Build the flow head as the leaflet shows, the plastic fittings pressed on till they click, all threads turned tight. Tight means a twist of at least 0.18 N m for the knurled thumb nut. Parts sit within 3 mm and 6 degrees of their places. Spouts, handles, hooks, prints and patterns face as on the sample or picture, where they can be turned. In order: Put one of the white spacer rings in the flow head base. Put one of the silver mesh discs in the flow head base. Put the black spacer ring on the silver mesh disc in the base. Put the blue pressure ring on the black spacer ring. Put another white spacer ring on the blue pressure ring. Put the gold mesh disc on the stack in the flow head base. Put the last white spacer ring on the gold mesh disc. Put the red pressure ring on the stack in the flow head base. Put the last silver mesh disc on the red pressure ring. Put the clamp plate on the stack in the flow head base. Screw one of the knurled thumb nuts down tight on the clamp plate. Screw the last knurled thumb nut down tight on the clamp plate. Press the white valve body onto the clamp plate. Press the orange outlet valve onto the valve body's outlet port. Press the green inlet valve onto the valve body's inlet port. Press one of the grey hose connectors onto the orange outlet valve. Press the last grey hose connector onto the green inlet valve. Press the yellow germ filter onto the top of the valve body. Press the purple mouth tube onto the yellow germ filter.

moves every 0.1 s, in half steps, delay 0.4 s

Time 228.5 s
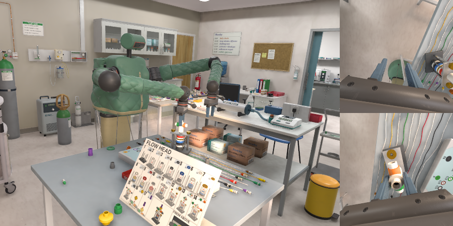C513 R522614644500600500467500406033e417537577 L575606683500600500431500428048e592512803

R496498499
R498502502
R498506502
R498508500
R496510499
R496516499
R496520499
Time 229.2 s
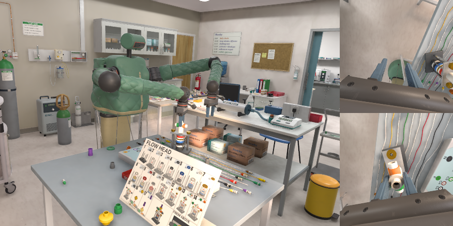C513 R522615644500600500467500406033e417537577 L574606683500600500431500428048e592512803

R498522500
R498528500
R498532500
R498534500
hold
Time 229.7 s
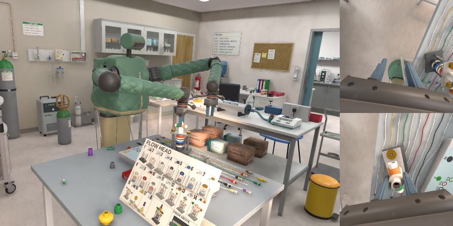C513 R522615644500600499467499406033e417538577 L574605683500600500431500428048e592512802

hold
R496526499e504512501
R496516499 L496496499
R498508500 L482494501
R498500500502500500516 L463492501
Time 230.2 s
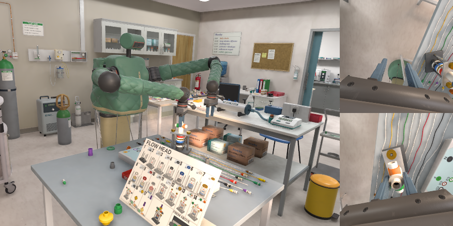C513 R522615644500600499467499406033e418538577 L574606683500600500431500428048e592512802

R496498501 L436492503
R496496501 L414490504e501486472
R496480501 L393488505e501480464
R496460501 L377488506e499480451
R494434499500502500500 L369490506e499486441
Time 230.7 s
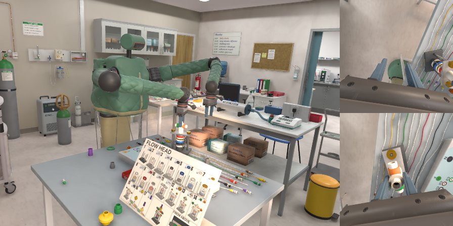C513 R522615644500600500467500406033e417537577 L571606683499600500431500428048e591512802

R488420490500508500500 L367488506e496482432
R457444456500522500500 L369490502e496480424
R428482418500534500500 L370494499e492480411
R411502396500540500500 L367500492e489482396
R407514396500540500500 L371506484e483488383
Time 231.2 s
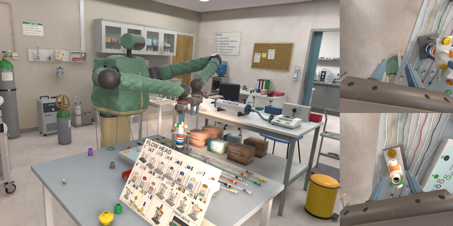C513 R522610644500600500467500406049e416533577 L547604684500600500431500427048e591507793

R411516400500538500500 L374514477e477496370
R412516403500536500500 L379522470e469504358
R414516403500536500500 L388530459e460512352
R414514403500536502500 L391538452e454524351
R414514403500536502500 L399546443e449536356
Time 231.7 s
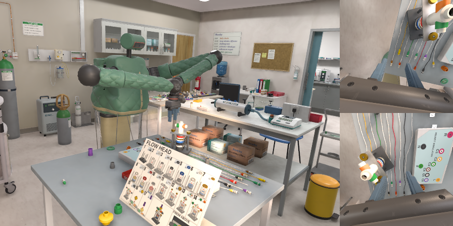C513 R503602623500600500440500420049e389530571 L508603683500600500431500428048e587499768

R414514403498536500500 L408550436e445544366
R414516403498538500500 L415556432e444552374
R414514403500536500500 L422560429e442558386
R413512401500538502500 L422564425e439562391
R414514403500538502500 L424562425e431566398
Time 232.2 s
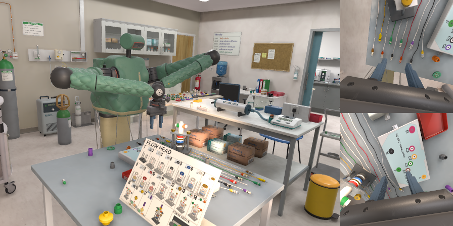C513 R480607596500600501417500445049e357535571 L477613671500600501431500427048e574501728

R414514401498538500500 L424560425e432566406
R414514403498536500500 L428558428e430564416
R414514403500536500500 L437552435e434562429
R415514399500538502500 L447544446e447554446
R423516396498538502500 L462530463e460542462
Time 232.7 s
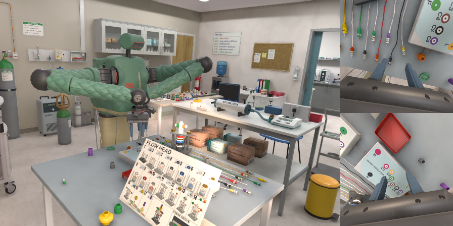C513 R455612568500600501403500477049e330539576 L455629651500600501431500428048e555515696

R432520392498540500500 L476520475e469530472
R452526387498544500500 L490508490e482520485
R471532381498546502500
R498540378500546502500
R520542378498546500500
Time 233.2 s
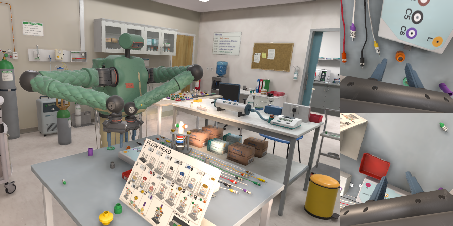C513 R432617540500600501401500512049e314542583 L438643634500600501431500428048e540527679

R545544388498544500500
R562546395498542500500e640524457
R577546402498540500500e660526460
R581542411496536501500
R577538423496532499500
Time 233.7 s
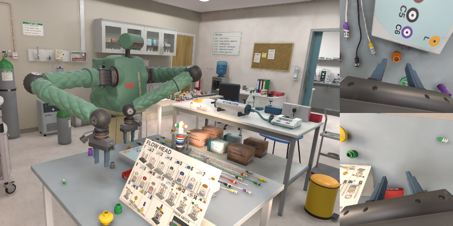C513 R425626511500600501412499548049e324545579 L437644633500600500431500428048e538528678

R567534435498526500500
R549522454498520500500 L498496502
R535512474498514500500
R516504489
hold
